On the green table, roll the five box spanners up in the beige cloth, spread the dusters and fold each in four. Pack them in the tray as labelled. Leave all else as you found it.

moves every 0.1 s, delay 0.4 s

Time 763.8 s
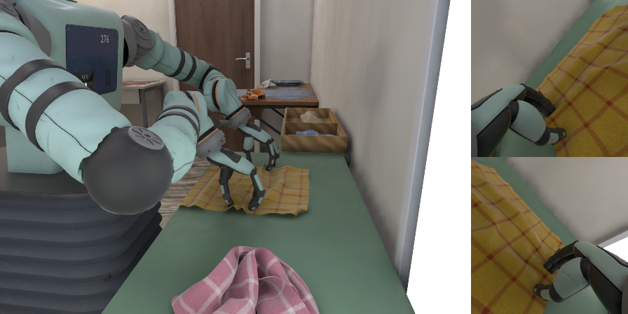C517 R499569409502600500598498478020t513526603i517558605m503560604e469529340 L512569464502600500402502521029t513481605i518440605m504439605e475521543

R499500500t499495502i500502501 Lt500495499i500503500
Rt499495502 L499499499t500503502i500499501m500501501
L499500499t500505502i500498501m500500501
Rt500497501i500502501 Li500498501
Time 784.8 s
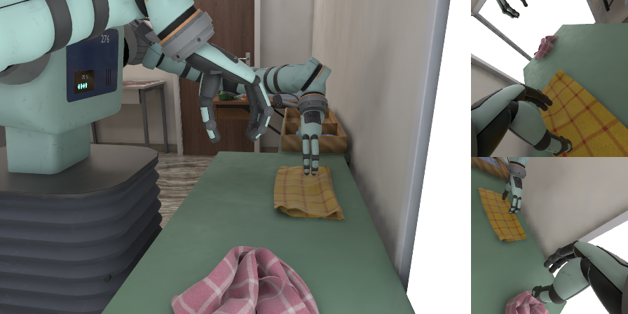C517 R495523361501600500596499527036t513516605i518564606m504563605e427500299 L535559433500600500514500599063t512498605i518423606m504423606e496519513

hold
hold
L498498501
L498498502
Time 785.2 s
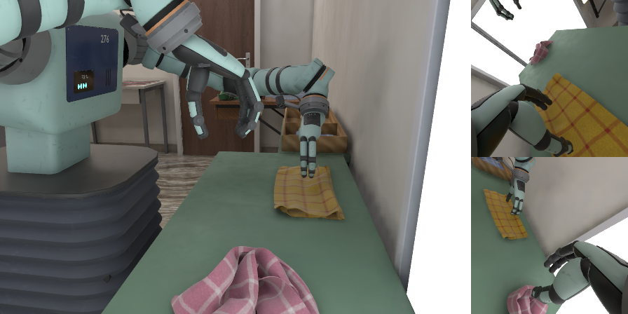C517 R494522360500600500596500528036t513515605i518564606m504563605e426499299 L535559432500600500516500599064t512499605i518422606m504422606e496519512

hold
hold
hold
L499503501
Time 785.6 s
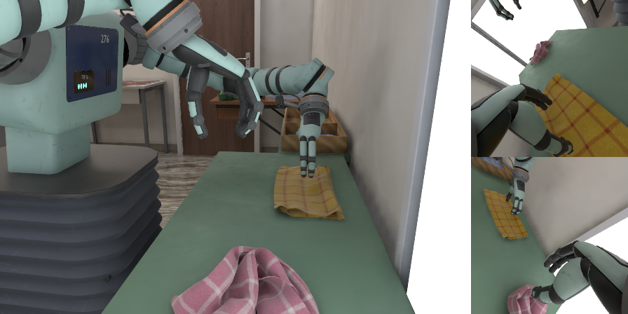C517 R494522360500600500596500528036t513515605i518564606m504563605e426499299 L535559432500600500516500599064t512499605i518422606m504422606e496519512

L499508501
L500510501
L500509501499499500500
L499509501
L499509501
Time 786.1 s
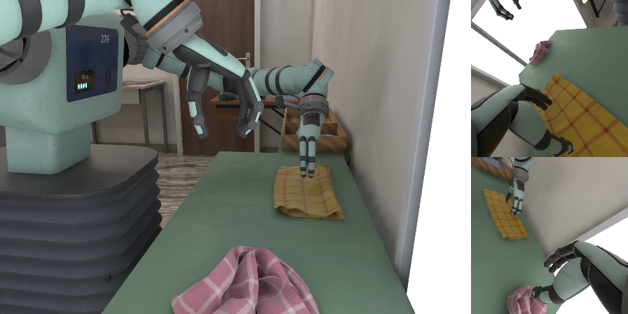C517 R494522360500600500596500528036t513515605i518564606m504563605e426499299 L535561432500600500516500599064t512499605i518422606m504422606e496521512

L499509501
L499508501499499500500
L499505501
L499501501500500500500
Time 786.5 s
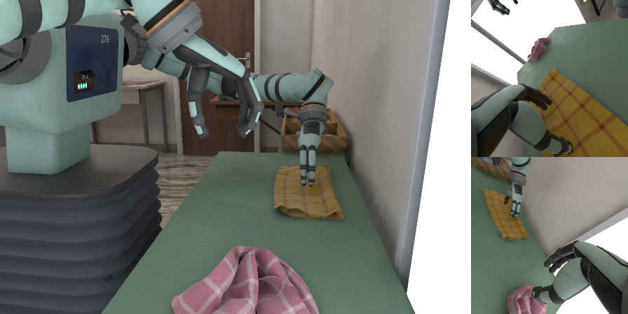C517 R494522360500600500596500528036t513515605i518564606m504563605e426499299 L535566433500600499515501599064t512499605i518422606m504422606e495523512

hold
hold
hold
L499500500
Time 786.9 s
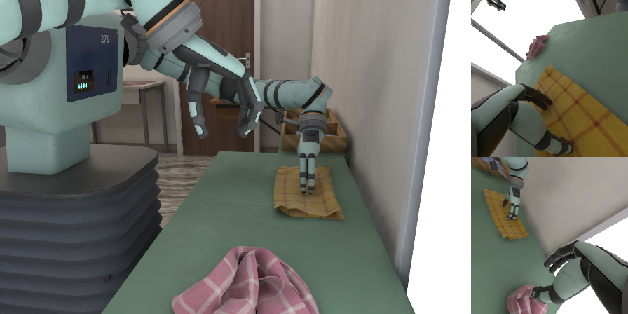C517 R494522360500600500596500528036t513515605i518564606m504563605e426499299 L535569433500600499515501599064t512499605i518422606m504422606e494525511

L499502501
L499502501
L499502501
hold
L499502501
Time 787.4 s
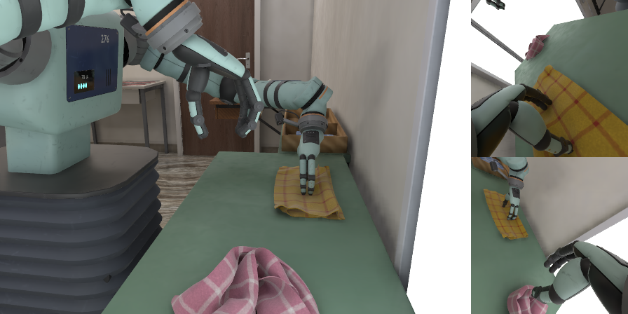C517 R494522360500600500596500528036t513515605i518564606m504563605e426499299 L535569433500600499515501599064t512499605i518422606m504422605e494525511

Lt501488501i500506501m500504500
Lt501476499i499514500m500508499
Lt502468496i499519499m500511499
Lt503467493i499519497m500511498
L499502500t502477493i500517496m500514498
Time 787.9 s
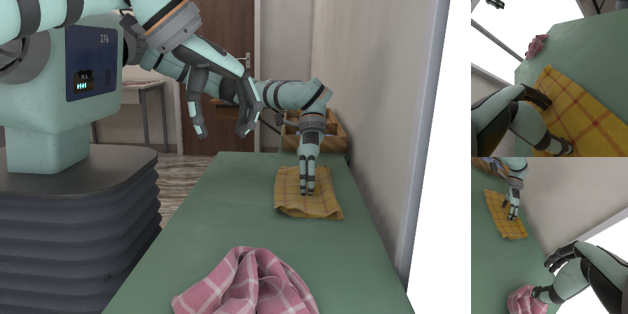C517 R494522360500600500596500528036t513515605i518564606m504563605e426499299 L535569433500600499515501599064t512499604i518422606m504422605e494525511

Lt501491496i500510497m500509499
L499500501t499510503i500496501m500500501
Lt498525506i501484502m500490502
Lt498528505i501482502m500488502
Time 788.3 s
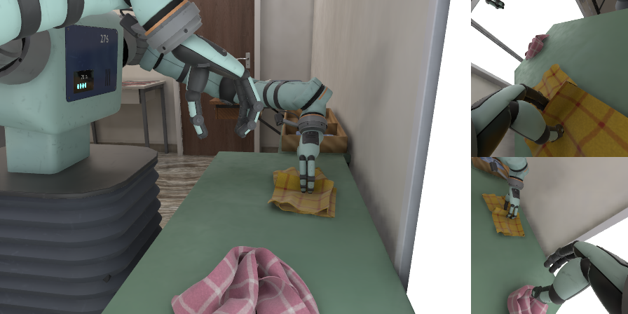C517 R494522360500600500596500528036t513515605i518564606m504563605e426499299 L535569432500600499515501599016t514467601i517442604m504435604e494525511

Lt499521502i501483501m500489501
Lt500517501m500492501
Lt500513500i500498500
Lt500510499
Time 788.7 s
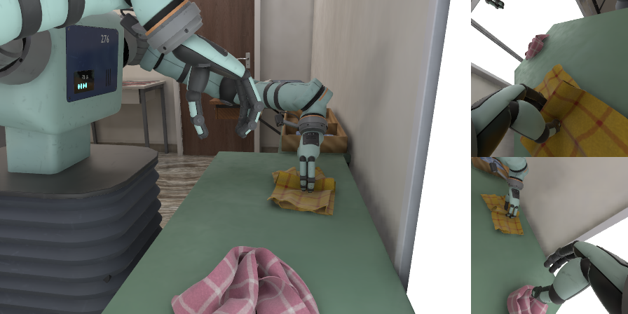C517 R494522360500600500596500528036t513515605i518564606m504563605e426499299 L535569432500600498515502599027t513477603i517439604m504435604e494525511

Li500502500
L499502501t501501500
Lt501489501i500506500m500503500
Lt501478499i499511499m500506499
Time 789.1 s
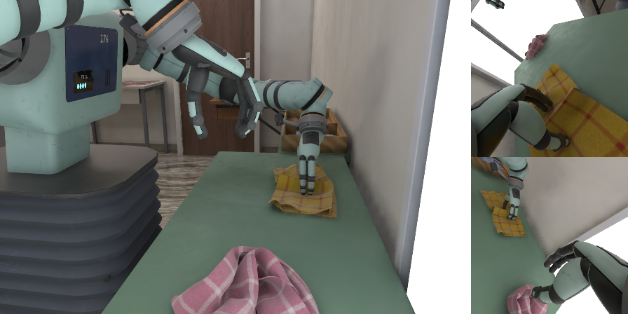C517 R494522360500600500596500528036t513515605i518564606m504563605e426499299 L535569432500600499515501599056t512496604i518427605m504427605e494525511

Lt502470496i499516498m500509498
Lt501478497i500511499m500508499
Lt501490498i500504500m500504500
Lt500506501i500496501m500500501
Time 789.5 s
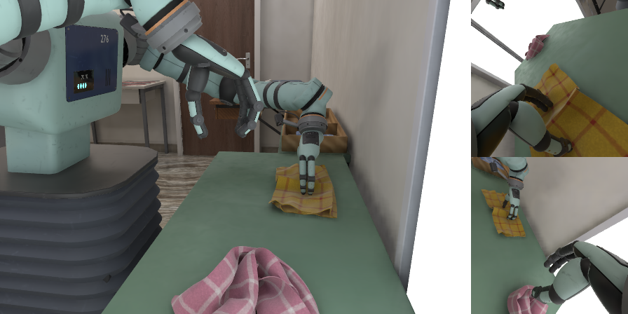C517 R494522360500600500596500528036t513515605i518564606m504563605e426499299 L535569432500600499515501599053t512495604i518431605m504427605e494525511

Lt499516502i500490501m500496501
Lt499518502i500488501m500495501
Lt499516502i501488501
Lt500513501i501491501m500497501
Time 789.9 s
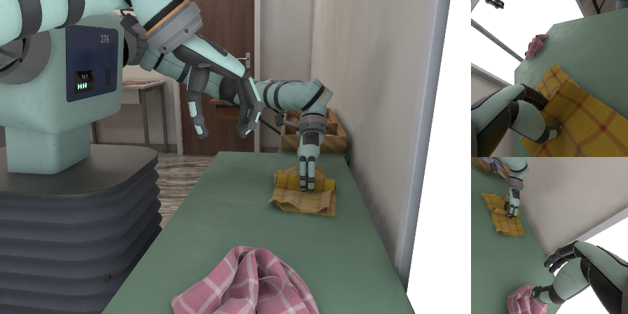C517 R494522360500600500596500528036t513515605i518564606m504563605e426499299 L535570432500600499515501599019t514472602i517443604m504436604e494525511

Lt500511501m500498501
Lt500509500i500498500
Lt500499500i500503500m500502500
Lt500496500i500504500
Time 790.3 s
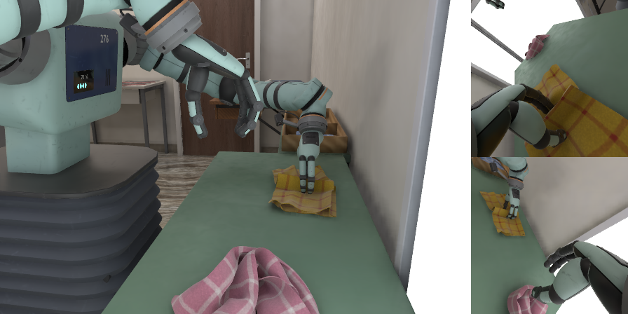C517 R494522360500600500596500528036t513515605i518564606m504563605e426499299 L535569432500600499515501599045t513488604i518430605m504431605e494525511

L499502501t500495500i500504500
Lt501489500i499505500m500503500
Lt501478497i499512499m500507499
Lt502470494i499518497m500510498
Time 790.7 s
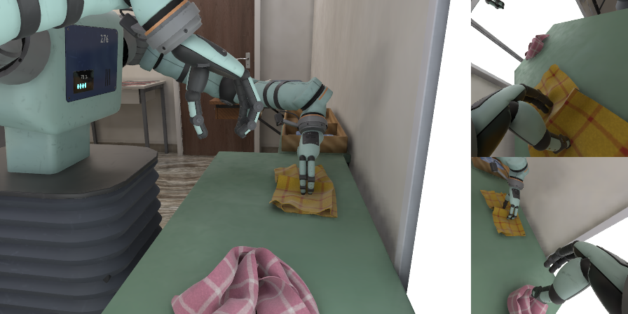C517 R494522360500600500596500528036t513515605i518564606m504563605e426499299 L535569432500600499515501599050t512493604i518429606m504431605e494525511

Lt503472492i500518496m500512498
L499502501t501488497i500511498m500509499
L499501501t500498500i500504499m500504500
Lt499509503i500496501m500498501
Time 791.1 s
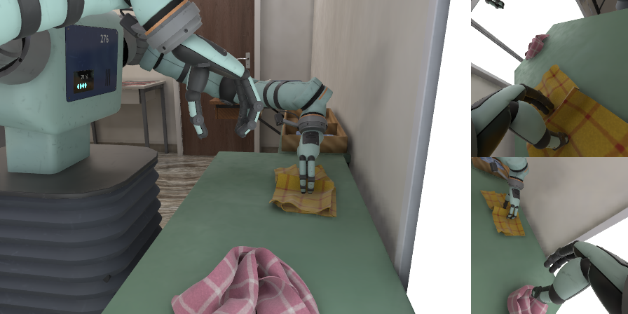C517 R494522360500600500596500528036t513515605i518564606m504563605e426499299 L535569432500600499515501599030t513480603i517438605m504436605e494525511

Lt499517504i500490502m500493502
Lt499518504i500489502m500492502
Lt499516503i501489502m500492502
Lt500513502i501491501m500493501
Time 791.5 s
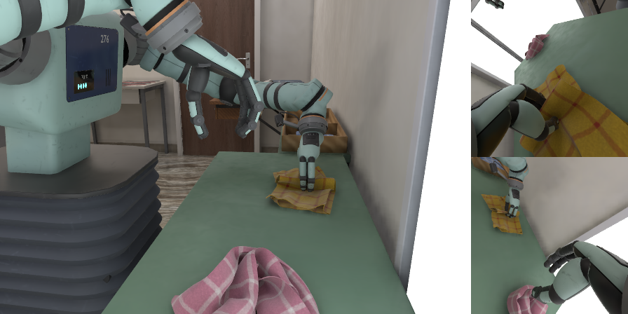C517 R494522360500600500596500528036t513515605i518564606m504563605e426499299 L535570432500600498515502599006t514466601i517449603m504446603e494526511

Lt500512501
Lt500510501
Lt500500501i500499500m500499500
Lt501489498i499506499m500503499
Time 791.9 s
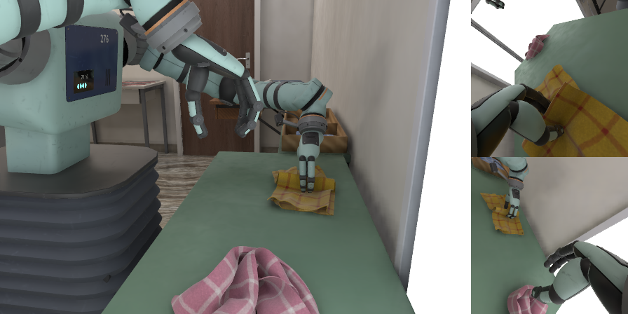C517 R494522360500600500596500528036t513515605i518564606m504563605e426499299 L535569432500600498515502599029t513479604i518438605m504438605e494525511

L499502501t502478495i499514498m500507499
Lt503469489i499519495m500511497
Lt503473489i500517495m500510497
Lt501487495i500510497m500507499
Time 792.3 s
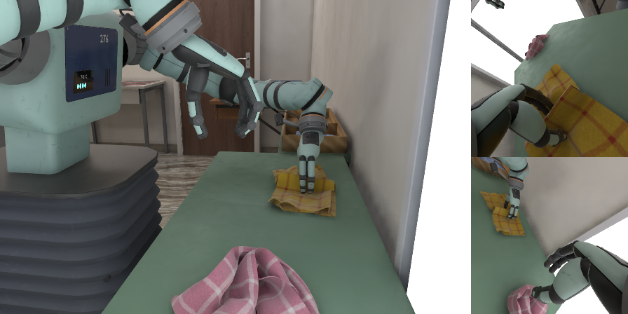C517 R494522360500600500596500528036t513515605i518564606m504563605e426499299 L535569432500600499515501599034t513482604i518436605m504435605e494525511

L499501501t501498500i500505500m500503501
Lt500501501i500502500m500501501
Lt500503502i500501500
Lt500504502i500500501m500500501
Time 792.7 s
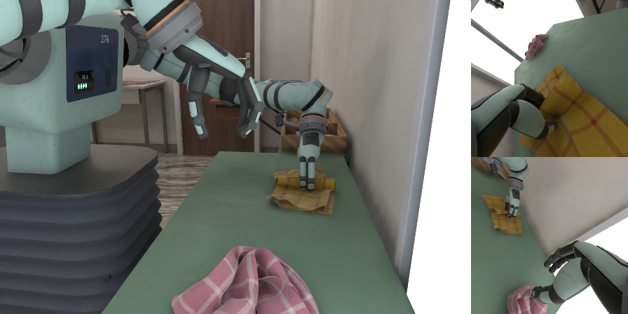C517 R494522360500600500596500528036t513515605i518564606m504563605e426499299 L535570432500600499515501599001t514460599i518448603m504446603e494526510

Lt500505502i500498501m500499501
Lt500504502
Lt500504502i500497501
hold
Lt500504501i500497501
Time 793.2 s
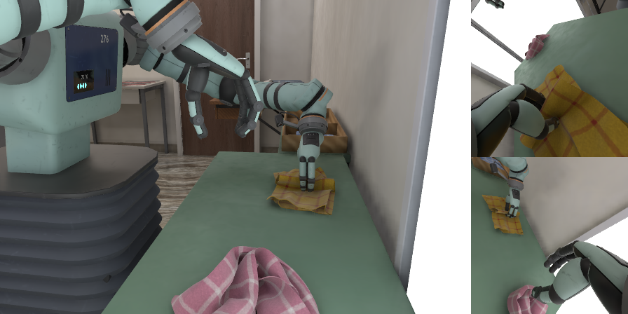C517 R494522360500600500596500528036t513515605i518564606m504563605e426499299 L535570432500600498515502599006t513466602i518448604m504447604e494526510

Lt500501500i500500501m500500501
L499501501t500495499i500503500m500502500
Lt501490496i500506498m500504499
L499500502i500506498
L499500502t501491497i500506498m500503499
hold
L499500501
Lm500503499
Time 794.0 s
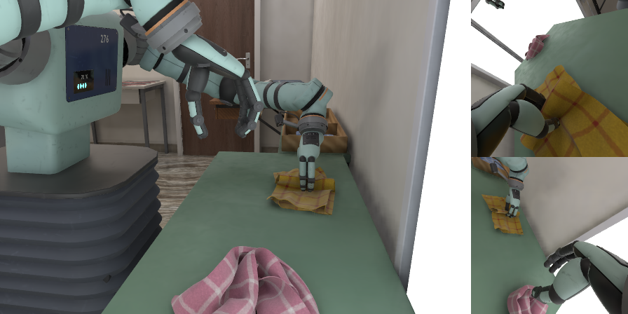C517 R494522360500600500596500528036t513515605i518564606m504563605e426499299 L535570431500600498515502599002t513464602i518450604m504448604e494526510

Li499507498m500504499
hold
Lt501491496
Li500507498
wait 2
L499496501
L499493501
L499490501
L499489501501500500500
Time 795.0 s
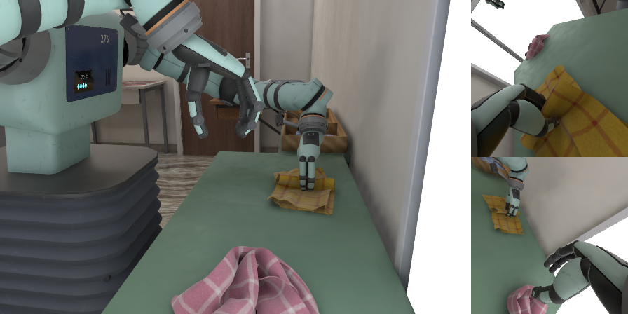C517 R494522360500600500596500528036t513515605i518564606m504563605e426499299 L535569432500600498515502599001t513463602i517450604m503449604e494525510

L499489501
L499489501
L499490501
L499490501
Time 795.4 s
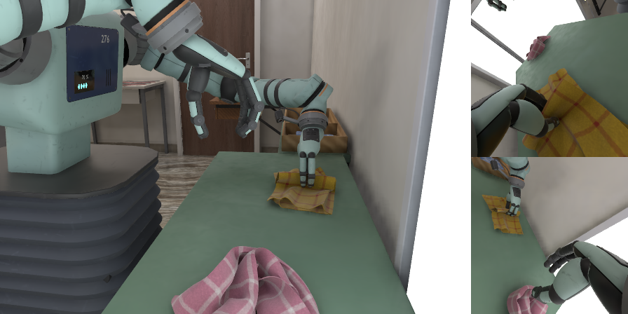C517 R494522360500600500596500528036t513515605i518564606m504563605e426499299 L535566432500600499515501599001t513463602i518450604m503449604e495524511

hold
L499497500
hold
hold
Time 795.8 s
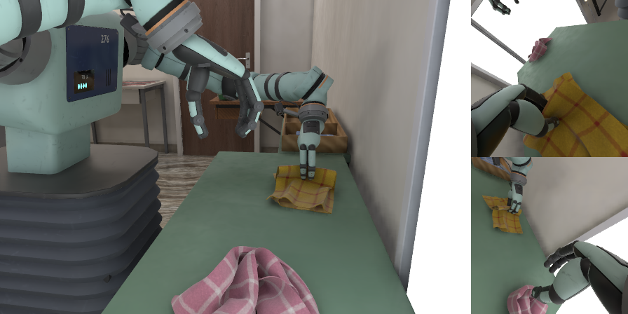C517 R494522360500600500596500528036t513515605i518564606m504563605e426499299 L535562432500600500515500599001t513463602i518450604m503449604e496521512

L499490501
L499481501
L500479501
L500479501501500500500
L499479500501499500500
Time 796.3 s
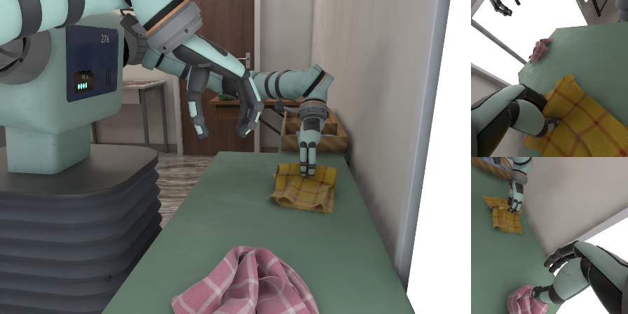C517 R494522360500600500596500528036t513515605i518564606m504563605e426499299 L535561432500600500515500599001t513463602i518450604m503449604e496520512

L499479500
L499479501
L499479501
L499479500
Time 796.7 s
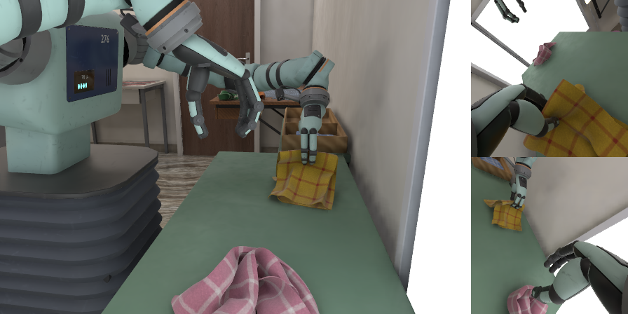C517 R494522360500600500596500528036t513515605i518564606m504563605e426499299 L535553432500600500514500599001t513463602i518450604m503449604e498515512

L499479500
L499479501500499500500
L500481501
L499488501
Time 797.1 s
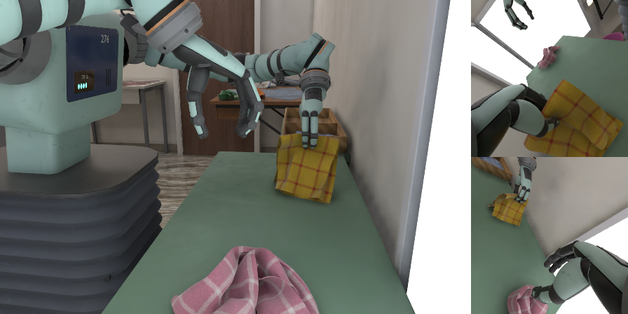C517 R494522360500600500596500528036t513515605i518564606m504563605e426499299 L535544432500600501514499599001t513463602i518450604m503449604e499510513

L499495501
hold
hold
hold
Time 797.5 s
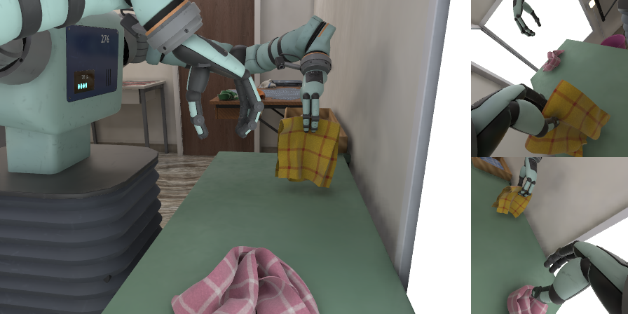C517 R494522360500600500596500528036t513515605i518564606m504563605e426499299 L535536432500600501513499599001t513463602i518450604m503449604e500506513

hold
hold
hold
hold
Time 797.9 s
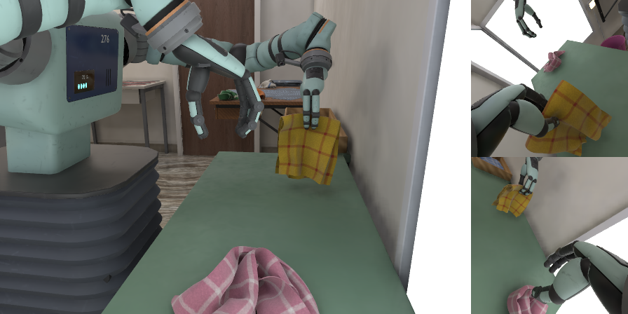C517 R494522360500600500596500528036t513515605i518564606m504563605e426499299 L535536432500600501513499599001t513463602i518450604m503449604e500506513

hold
hold
hold
hold
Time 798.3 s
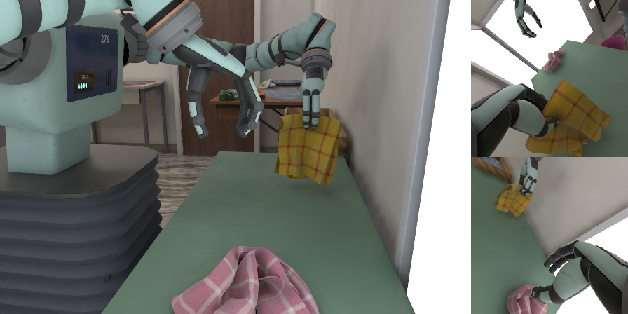C517 R494522360500600500596500528036t513515605i518564606m504563605e426499299 L535536432500600501513499599001t513463602i518450604m503449604e500506513

L502493509499495499500
L505487517498489498500
L505485520498488498500
L506486520498488499500
